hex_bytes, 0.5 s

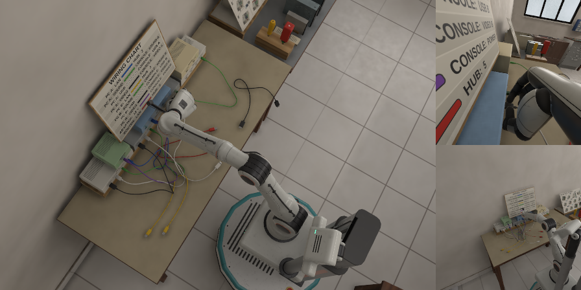R -97 1910 883, -27 89 37, 67 -10 73, 1, tips 18 51 153, 25 81 157, 9 64 89, -15 61 80, -32 60 72. Base. Camera 1973, 5 94 33, 100 -6 0

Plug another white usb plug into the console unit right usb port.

7CA8057E1800800800F367C570385C7E18F9874800800800800800800800800800800800800
